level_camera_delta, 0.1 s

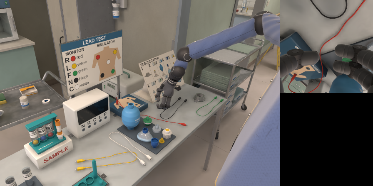R 135 745 1151, -34 93 15, 19 23 -95, 24, tips 0 -24 159, 15 23 160, -15 23 161. Base. Camera 862, 1 50 86, 100 -2 0

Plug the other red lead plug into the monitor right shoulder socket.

R521505492508462485501t500500500i500500500m500500500 B500500500
